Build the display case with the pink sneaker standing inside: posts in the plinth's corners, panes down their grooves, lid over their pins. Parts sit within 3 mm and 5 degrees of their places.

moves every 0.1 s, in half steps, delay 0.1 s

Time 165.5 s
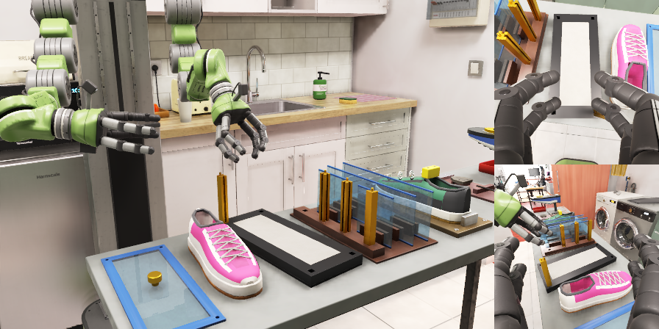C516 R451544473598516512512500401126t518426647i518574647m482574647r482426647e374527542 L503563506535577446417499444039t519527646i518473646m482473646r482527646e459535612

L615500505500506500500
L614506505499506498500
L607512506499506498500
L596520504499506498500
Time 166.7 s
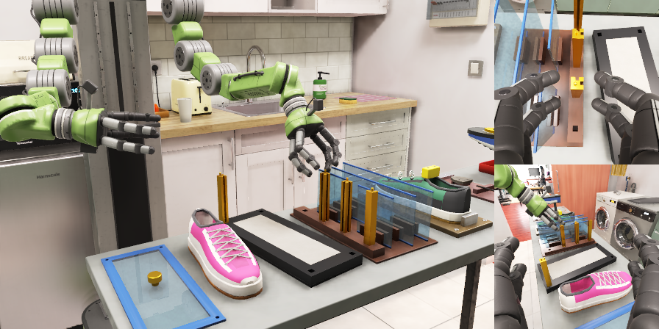C516 R451544473598516512512500401126t518426647i518574647m482574647r482426647e374527542 L543573506531577444412500452039t519527646i518473646m482473646r482528646e480529605

L501506502t500498500i500502500m500502500r500498500
L499514503t500496500i500505500m500504500r500496500
L499524503t500496500m500504500r500496500
L497530503t500496500i500505500m500504500r500496500
L499528503t500496500i500505500m500504500r500496500
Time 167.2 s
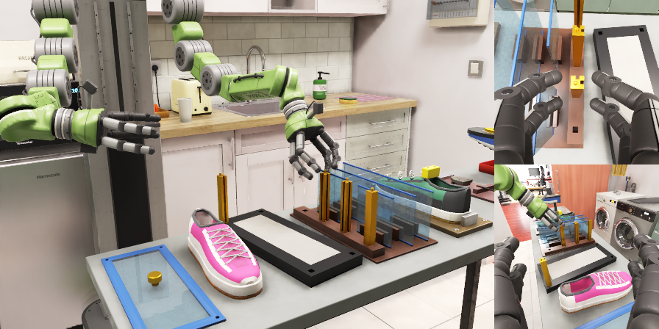C516 R451544473598516512512500401126t518426647i518574647m482574647r482426647e374527542 L543576506531577444412500452031t519524646i518476646m482476646r482524646e480529605

L499522503t500496500i500504500m500504500r500496500
L499514503t500496500i500504500m500504500r500496500
L499506503t500496500i500504500m500504500r500496500
Lt500496500i500504500m500504500r500496500
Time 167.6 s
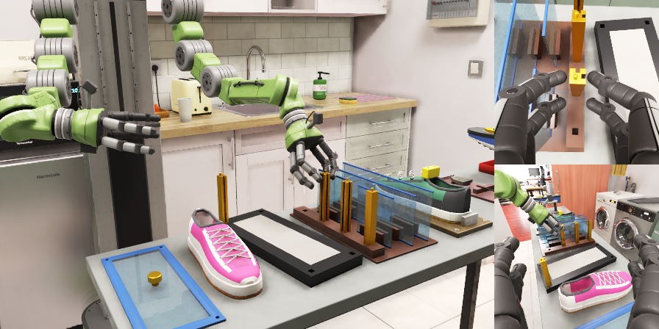C516 R451544473598516512512500401126t518426647i518574647m482574647r482426647e374527542 L543581506531577444412500452021t519519646i518481646m482480646r482520646e480530605

Lt500496500i500505500m500504500r500496500
L499498503t500496500i500505500m500504500r500496500
Lt500501500i500499500m500504500r500496500
Lm500504500r500496500
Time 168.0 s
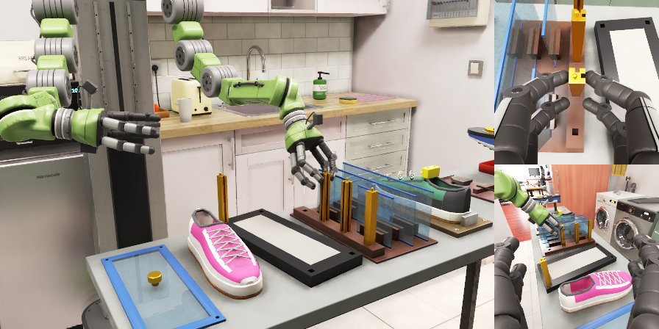C516 R451544473598516512512500401126t518426647i518574647m482574647r482426647e374527542 L543582506531577444412500452014t519515647i518485647m482485646r482515646e479530605

Li500500499m500504500r500496500
Lm500504500r500496500
Lm500504500r500496500
Lm500504500r500496500
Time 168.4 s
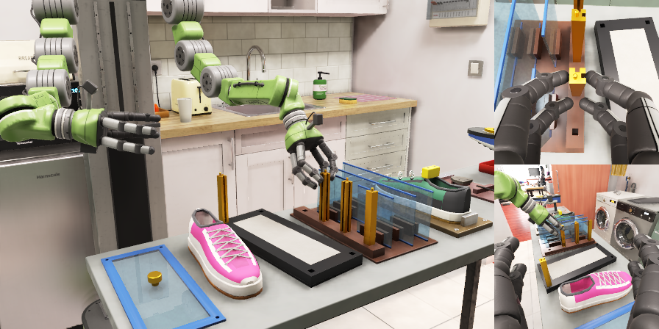C516 R451544473598516512512500401126t518426647i518574647m482574647r482426647e374527542 L543582506531577444412500452016t519517646i518484646m482489646r482511646e479530605

Lm500504500r500495500
Lm500502500r500498500
Lt500488495i500517493m500516492r500484492
Lt500476489i500533483m500531480r500469480
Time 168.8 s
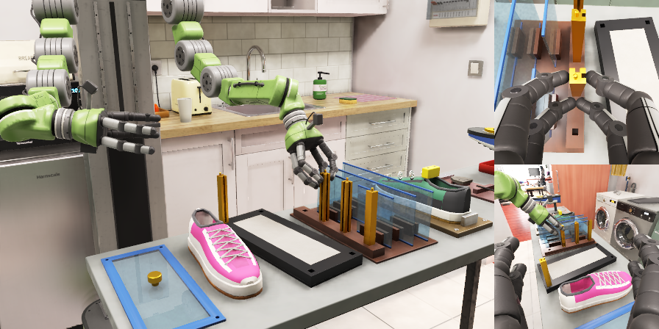C516 R451544473598516512512500401126t518426647i518574647m482574647r482426647e374527542 L543582506531577444412500452016t519517646i518484646m482493647r482507647e479530605

Lt500469483i500541473m500540469r500461469
hold
Li500540473r500462470
hold
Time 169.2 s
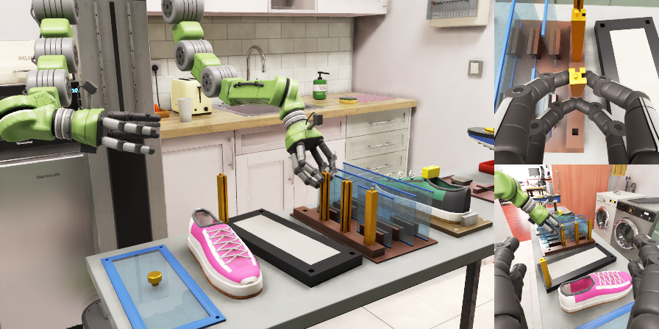C516 R451544473598516512512500401126t518426647i518574647m482574647r482426647e374527542 L543582506531577444412500452010t519513646i518487645m482495645r482505645e479530605

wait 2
L499490503
L499480503
L497464503
L491452505
L475446514
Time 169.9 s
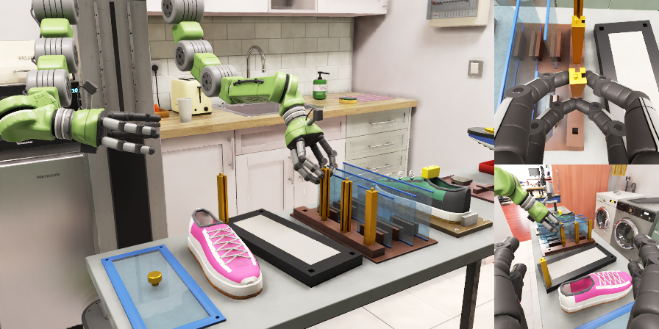C516 R451544473598516512512500401126t518426647i518574647m482574647r482426647e374527542 L543578506531577444412500452010t519513646i518487645m482495645r482505645e479530605

L459448520
L437462531
L418476538500498500500e451530538
L405492543e443536548
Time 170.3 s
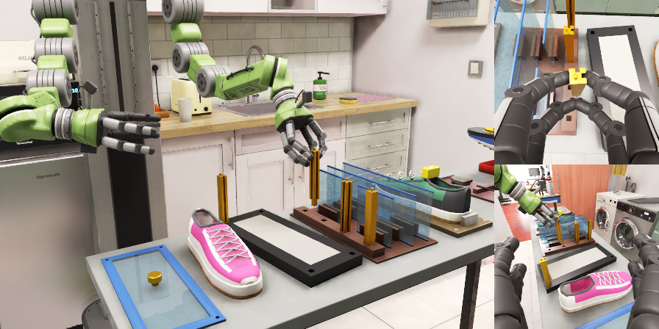C516 R451544473598516512512500401126t518426647i518574647m482574647r482426647e374527542 L535568510531576443412500452010t519513646i518487645m482495645r482505645e474531610

L405504543e445532551
L411516541e450526549
L422524537e460524546
L440530528
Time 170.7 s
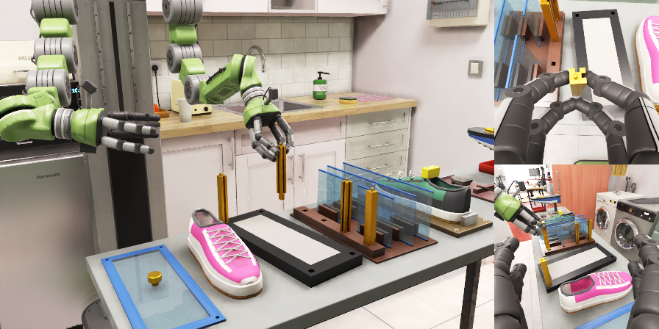C516 R451544473598516512512500401126t518426647i518574647m482574647r482426647e374527542 L516568519532576444413500451010t519513646i518487645m482495645r482505645e463538621

L458530518
L475526512501498502500
L487516510
L494508507
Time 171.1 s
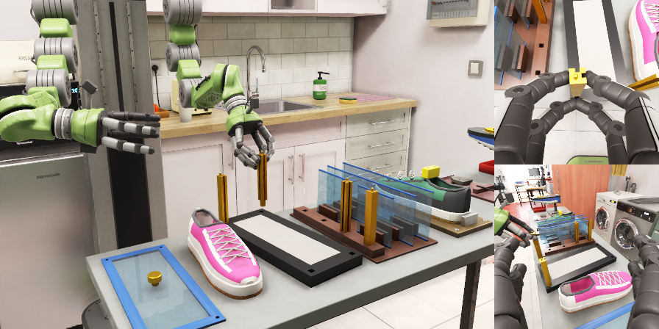C516 R451544473598516512512500401126t518426647i518574647m482574647r482426647e374527542 L507574523532577444413500451010t519513646i518487645m482495645r482505645e458542628

hold
hold
hold
L500504504
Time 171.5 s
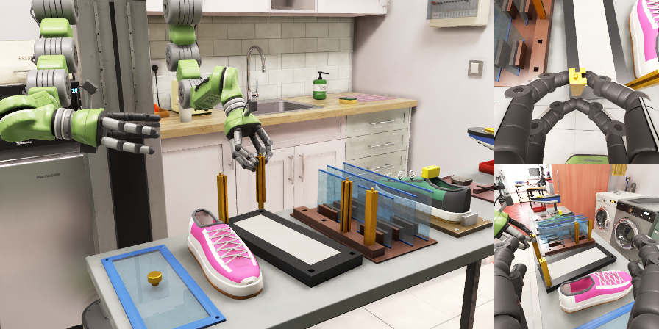C516 R451544473598516512512500401126t518426647i518574647m482574647r482426647e374527542 L506575523531577444413500450010t519513646i518487645m482495645r482505645e457542629

L500510504
L500512504
L501510502
L501510502
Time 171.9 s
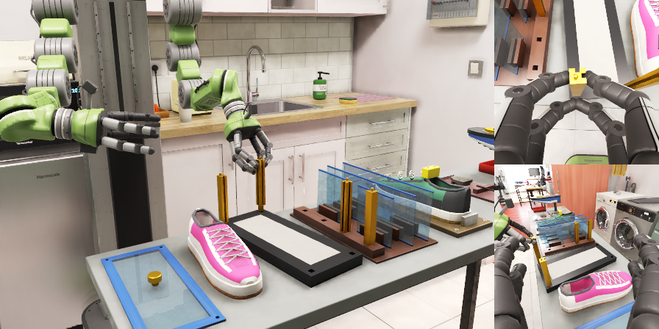C516 R451544473598516512512500401126t518426647i518574647m482574647r482426647e374527542 L506578524531577444413500451010t519513646i518487645m482495645r482505645e457543629

L499510503
hold
hold
hold
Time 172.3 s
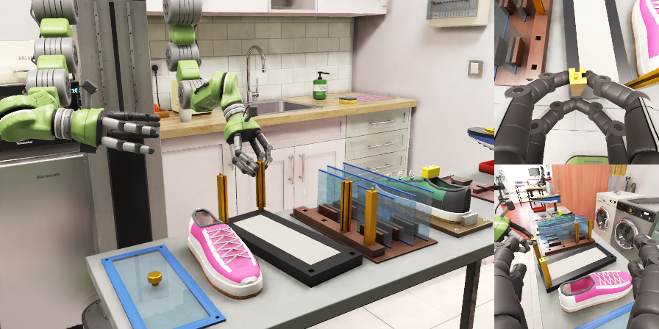C516 R451544473598516512512500401126t518426647i518574647m482574647r482426647e374527542 L506579524532577444413500450010t519513646i518487645m482495645r482505645e457543629

L501508502
L501516502501498502500
L501524502
L500530504
L498534505503500501500
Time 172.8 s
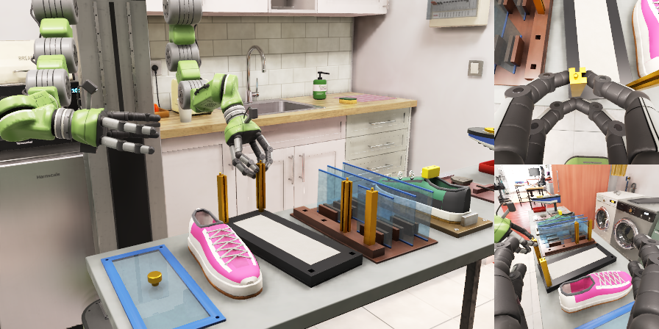C516 R451544473598516512512500401126t518426647i518574647m482574647r482426647e374527542 L506580523532577444414499450010t519513646i518487645m482495645r482505645e457543629

L498530505
hold
L500518506
L502508506
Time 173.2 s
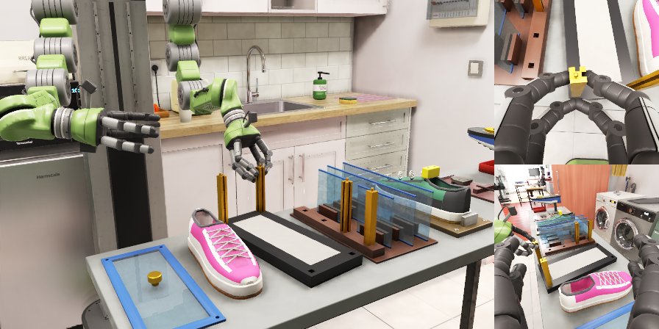C516 R451544474598516512512500401126t518426647i518574647m482574647r482426647e374527541 L506582523532576443414499450010t520513645i518487645m482495645r482505645e457544630

L502502506
L502502506
L500502504
L500502504t499471482i501540474
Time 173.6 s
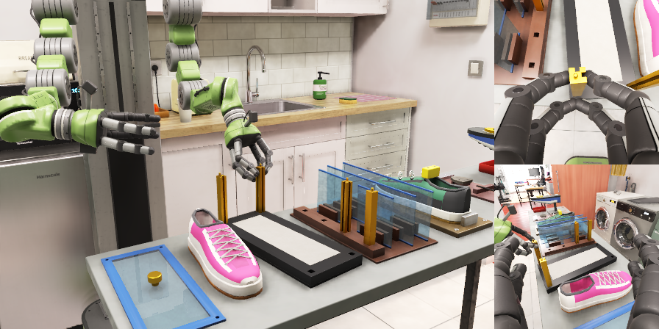C516 R451545473598516512512500401126t518426647i518574647m482574647r482426647e374527541 L506582523532577444414499450010t520513645i518487645m482495645r482505645e457543629

hold
hold
hold
R497498514 Lt499485493i501522490m500522488r500478488
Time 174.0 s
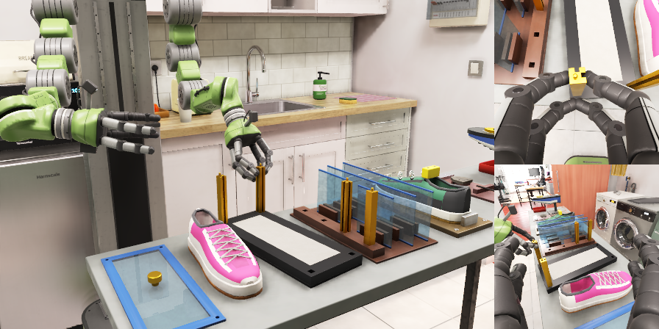C516 R451544473598516512512500401126t518426647i518574647m482574647r482426647e374527542 L506582523532577445414499450010t519513645i518487645m482495645r482505645e457543629

R491498531500498500500 L500500504t500501500i500501500m500501500r500499500
R480498555500496500500 L500500504i500499500m500499500r500501500
R471498575500496500500 Lt500501500i500499500
R466498588500494500500 L499492503t500501500i500499500m500499499r500501499
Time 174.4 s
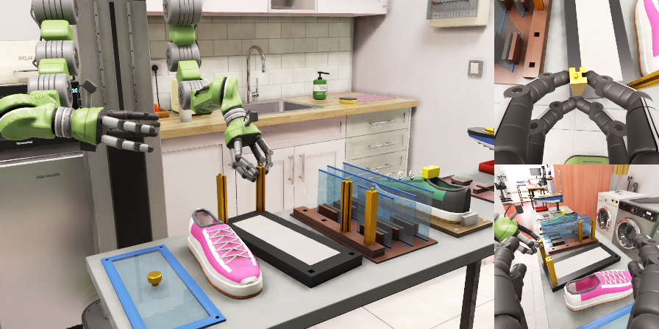C516 R449544479598516513513500401126t518426647i518574647m482574647r482426647e373531547 L506582523532577445414499450014t519516646i518486646m482493646r482507646e457543629

R466498595500494500500 L499480503t500502499i500498499m500498499r500502499
R466498595499492498500 L501460502t500509500i500491500m500487500r500513500
R464500595501492497500e481536572 L504446505t500515501i500485501m500480501r500520501
R464500595502492499500e483532573 L515436511497500499500t499514501i500486501m500480501r500520501
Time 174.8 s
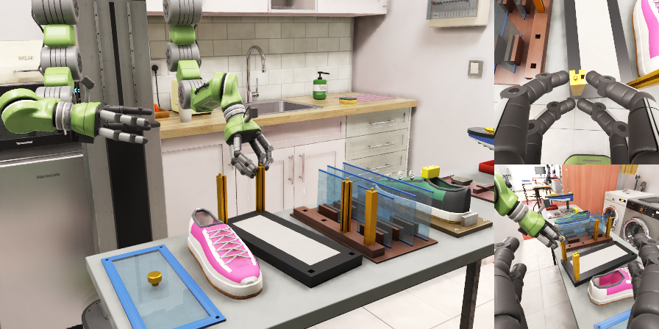C516 R442544498597516515516500401126t518426647i518574647m482574647r482426647e368540564 L506578523531577445414499450021t519519645i518482645m482490645r482510645e457542629

R464500595502492499500e483526573 L528436521t499507501i500492501
R466500595500492500500 L548450535500502500500t500501500
R466500595500492500500 L564466548t500499500i500499500m500497500r500503500
R467500592500492500500 L575484557
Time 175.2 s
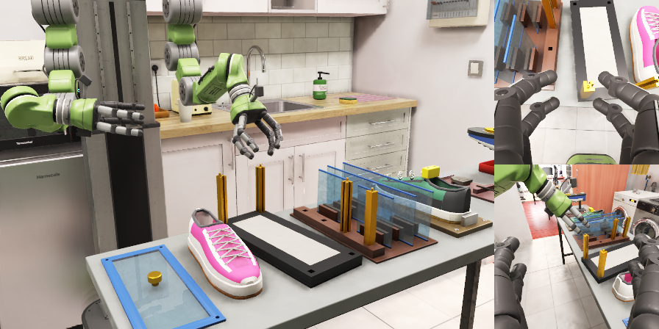C516 R435544517597516519519500402126t518426647i518574647m482574647r482426647e365546581 L511566527531577444413499450046t518532647i518469647m482470646r482530646e459540629

R470500582501492497500 L581498561499502498500
R477500563 L578508558
R484500543500496500500 L570512552
R493500520 L551510538
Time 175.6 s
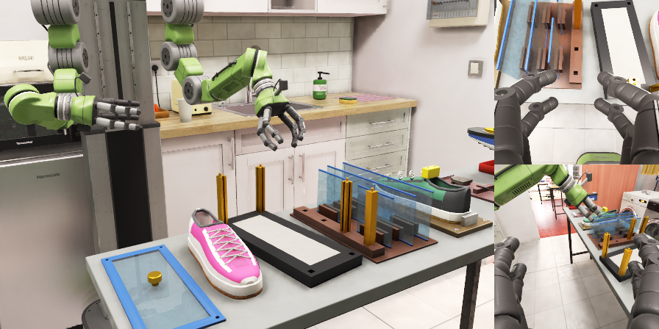C516 R429544534596516523523500403126t518426647i518574647m482574647r482426647e363548595 L528565539531576443412499452046t518531647i518469647m482469646r482531646e462540632

L533506524
R498500501 L515502511
hold
hold
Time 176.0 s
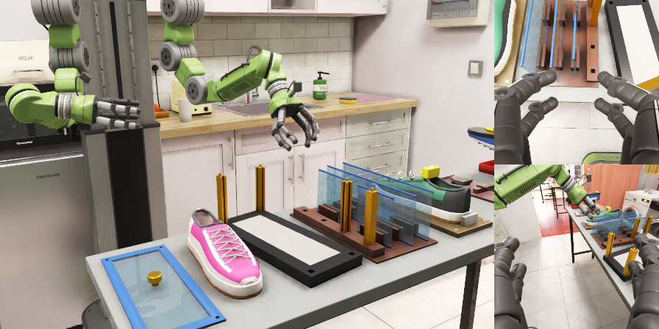C516 R428544536596516524524500403126t518426647i518574647m482574647r482426647e363548597 L536566544531576443412499452046t518531647i518469647m482469646r482531646e465540633

hold
hold
L499498503
B502500500
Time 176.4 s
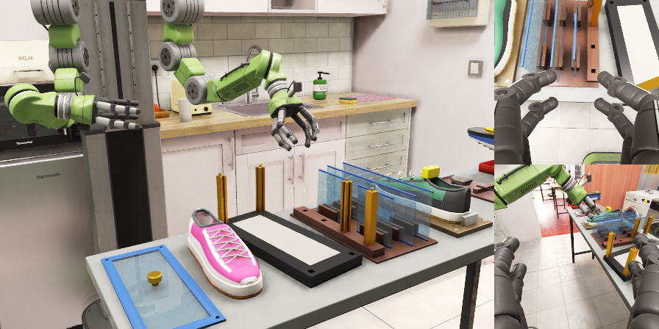C516 R428544536596516524524500403126t518426647i518574647m482574647r482426647e363548597 L536566544531576443413500451046t518531647i518469647m482469646r482531646e464540633

B508499500
B517497500
B526496499
B534495499
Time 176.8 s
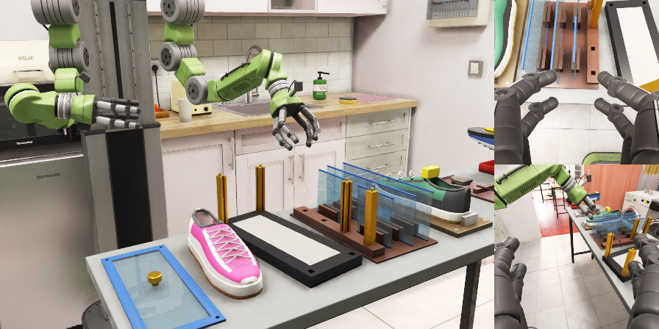C516 R429544534596516524524500403126t518426647i518574647m482574647r482426647e364548594 L537566543531576443413500451046t518531647i518469647m482469646r482531646e466540630

B541495499
B547494500
B552493500
B555492500
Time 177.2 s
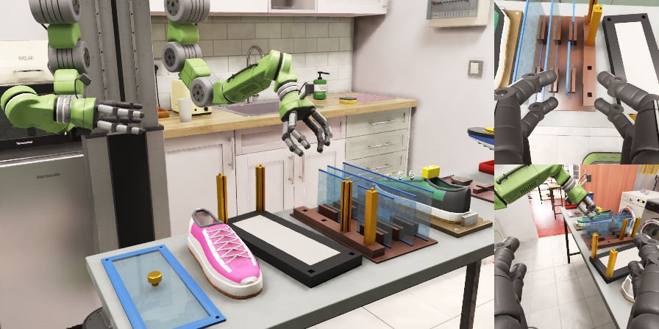C516 R435544518596516524524500403126t518426647i518574647m482574647r482426647e370548579 L543566526531576443412500452046t518531647i518469647m482469646r482531646e472540614

B557492499
B557492499
B556492499
B553493499
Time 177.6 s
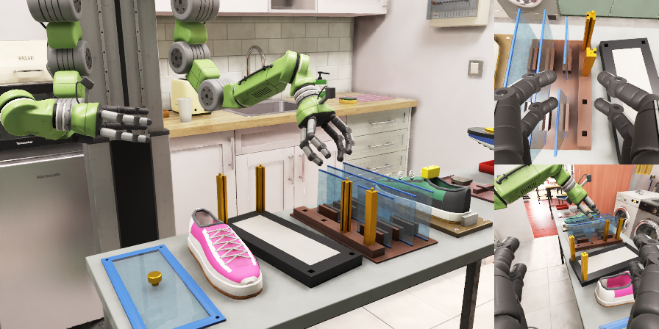C516 R443544495596516523524500403126t518426647i518574647m482574647r482426647e378548556 L551566503531576443412500452046t518531647i518469647m482469646r482531646e480540592

B549493499
B544494500
B537495500
B529496500
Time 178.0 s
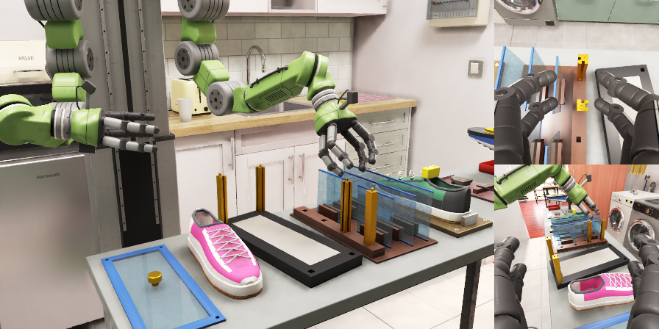C516 R451545475596516523524500403126t518426647i518574647m482574647r482426647e385548537 L559567483531577443412500452046t518531647i518469647m482469646r482531646e487540572

B521497499
B512498500
hold
hold
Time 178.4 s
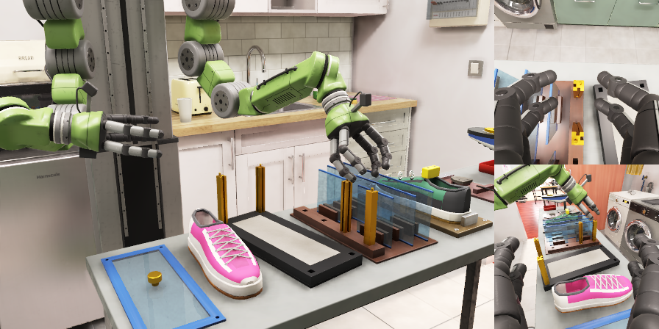C516 R454544466596516523523500403126t518426647i518574647m482574647r482426647e389548528 L562567473531577443412500452046t518531647i518469647m482469646r482531646e491540563

hold
hold
hold
hold
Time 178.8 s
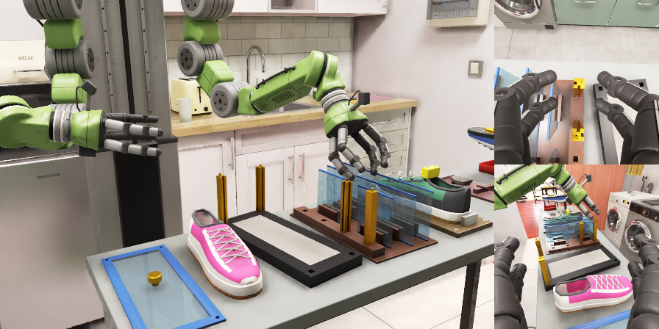C516 R453544467596516523524500403126t518426647i518574647m482574647r482426647e389548528 L562566475531576443412500452046t518531647i518469647m482469646r482531646e491540563

hold
hold
hold
hold
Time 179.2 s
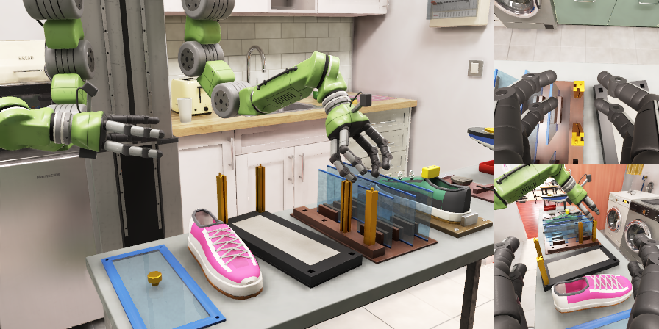C516 R454544466596516523524500403126t518426647i518574647m482574647r482426647e389548528 L562567474531577443412500452046t518531647i518469647m482469646r482531646e491540563

L498508501t500498500i500502500m500501500r500499500
L497520499t500495500i500505500m500505500r500495500
L497530497t500495500
L497536497t500495500i500505500m500505500r500495500
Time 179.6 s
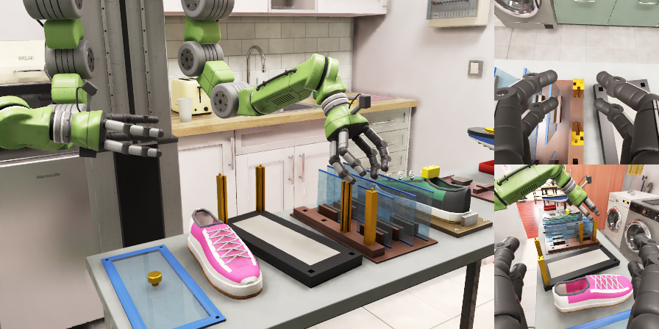C516 R454544467596516523523500403126t518426647i518574647m482574647r482426647e389548528 L562568474531576443412500452042t518529647i518471647m482470646r482530646e491540563

L497540499t500495500i500505500m500504500r500496500
L496538500t500495500i500505500m500504500r500496500
L496534501t500495500i500505500m500504500r500496500
L499528503t500495500i500505500m500504500r500496500
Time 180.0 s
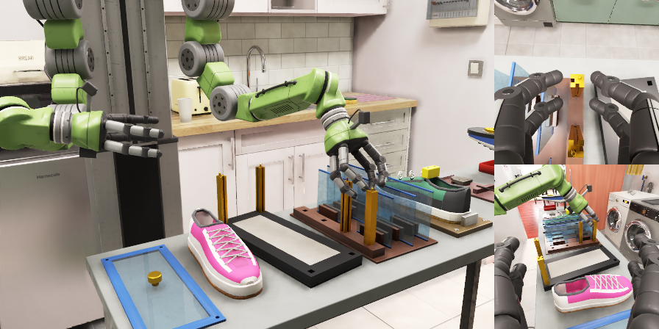C516 R454544466596516523524500403126t518426647i518574647m482574647r482426647e389548528 L561577473531577443412500452029t518522646i518477646m482476646r482524646e490542564

L499520503t500495500i500505500m500504500r500496500
L498512501t500495500i500505500m500504500r500496500
Lt500495500i500505500m500504500r500496500
Lt500495500i500505500m500504500r500496500
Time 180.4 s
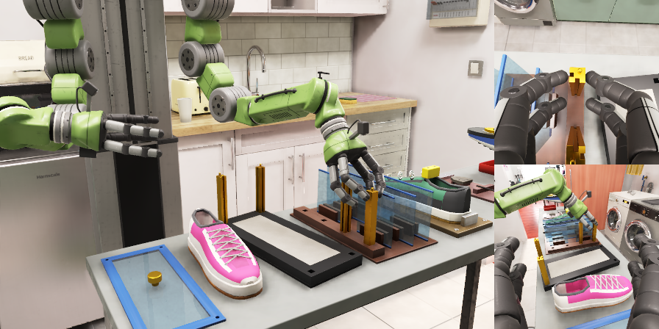C516 R454544466596516523523500403126t518426647i518574647m482574647r482426647e389548528 L561581473531576443412500452017t518516647i518483647m482481646r482519646e489543564

Lt500501500i500500499m500504500r500496500
Li500500499m500504500r500496500
Lm500504500r500496500
Lm500504500r500496500
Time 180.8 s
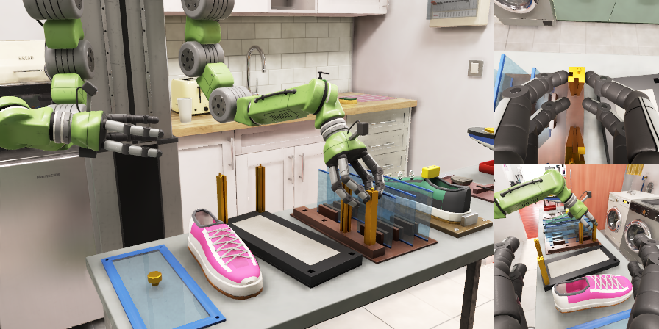C516 R454544466596516523524500403126t518426647i518574647m482574647r482426647e389548528 L561581473531576443412500452016t518515647i518484646m482485646r482515646e489543564

Lt500499500m500504500r500496500
Li500499500m500504500r500496500
Lm500504500r500496500
Lm500505500r500496500
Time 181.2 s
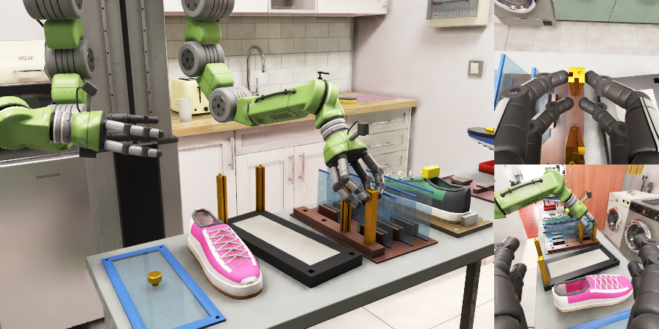C516 R454544466596516523524500403126t518426647i518574647m482574647r482426647e389548528 L561582473531576443412500452016t518515647i518483646m482490646r482510646e489543564

Lm500505500r500495500
Lt500493497i500509497m500508496r500492496
Lt500481491i500526488m500524485r500476485
Lt500497499i500504499m500506498r500494498
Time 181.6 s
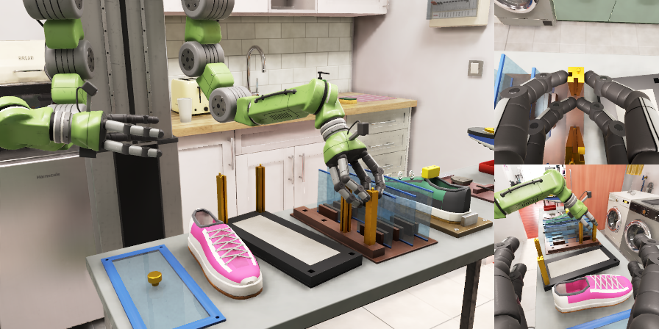C516 R454544466596516523524500403126t518426647i518574647m482574647r482426647e389548528 L561581473531576443412500452014t518514646i518484646m482494647r482506647e489543564

Lt500486494i500520491m500521489r500479489
L499490503t500475487i500534480m500535476r500465476
L499480503t500470482i500541473m500541468r500459468
L496462500
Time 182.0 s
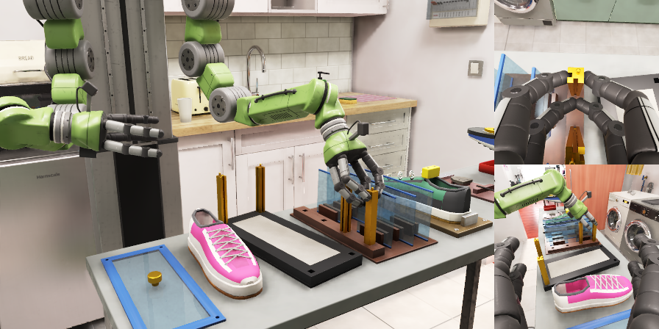C516 R454544466596516523524500403126t518426647i518574647m482574647r482426647e389548528 L561581473531577443412500452011t518512646i518485645m482495646r482505646e489543564

L490448495500498500500
L474442482500496500500
L460444468500496500500
L439462453500496500500
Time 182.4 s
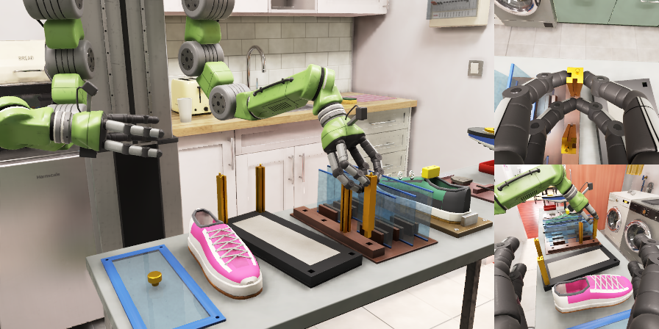C516 R454544466596516523524500403126t518426647i518574647m482574647r482426647e389548528 L559572471532576444413500451010t518511645i518485645m482496646r482505646e489541563

L424480442500494500500
L415498434500494500500
L414506433500494500500
L418512437500494500500
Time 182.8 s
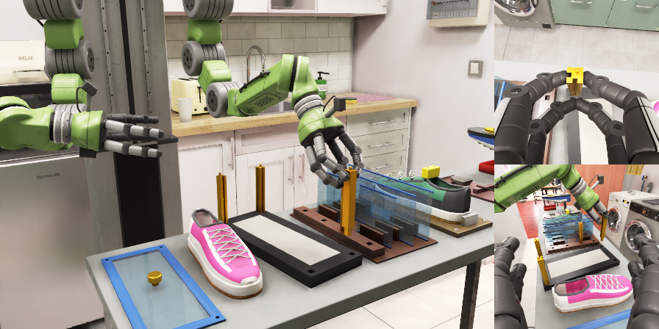C516 R454544466596516523524500403126t518426647i518574647m482574647r482426647e389548528 L544567460534577445415500447010t518511645i518485645m482496646r482505646e486539559

L425516445500494500500
L443524458498494501500
L459528471498496501500
L474522482500496500500
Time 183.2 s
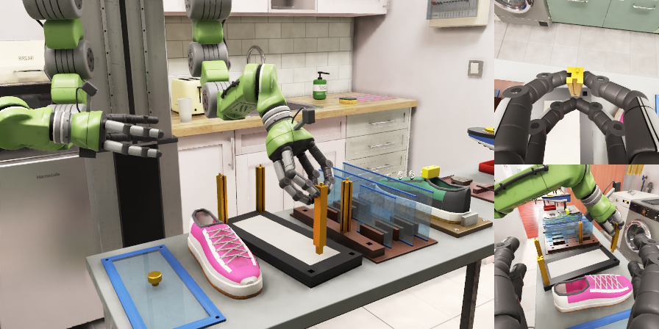C516 R454544466596516523523500403126t518426647i518574647m482574647r482426647e389548528 L529571448537577447418500443010t518511645i518485645m482496646r482505646e483539553

L486516491
L495506498
hold
hold
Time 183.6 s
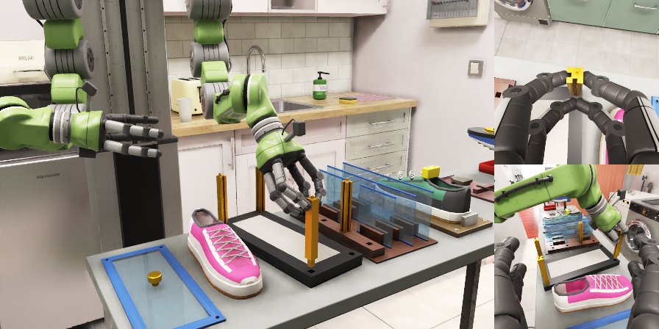C516 R454544466596516523523500403126t518426647i518574647m482574647r482426647e389548528 L525575445538577448419500441010t518511645i518485645m482496646r482505646e482539551

hold
hold
L501506502
L502512499
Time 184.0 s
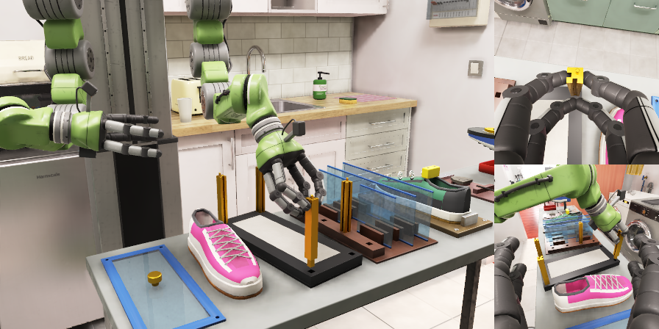C516 R454544466596516523524500403126t518426647i518574647m482574647r482426647e389548528 L525575445538577448419500442010t518511645i518485645m482496646r482505646e482539551

L500514500
L500510500
L499510503
L499508503
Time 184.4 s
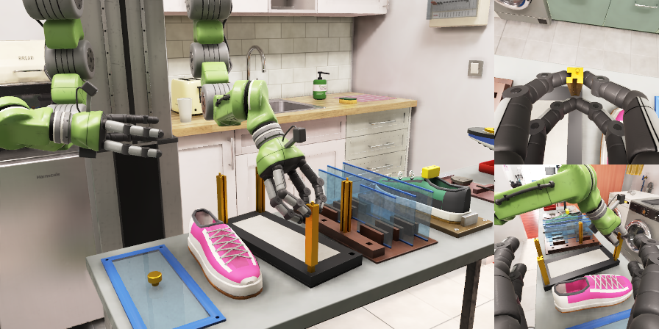C516 R454544466596516523524500403126t518426647i518574647m482574647r482426647e389548528 L525578444538577448419500442010t518511645i518485645m482496646r482505646e482539551

L499508503
hold
L501504502500500500500
hold
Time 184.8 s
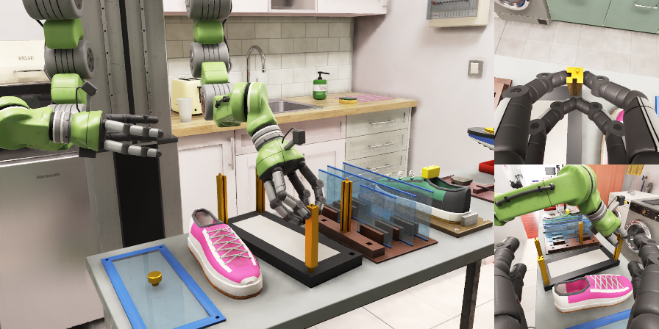C516 R454544466596516523524500403126t518426647i518574647m482574647r482426647e389548528 L525579444538576448419500442010t519511645i518485645m482496646r482505646e482540551

hold
L499508503500498500500
L497514503
L497522503500498500500t500473483
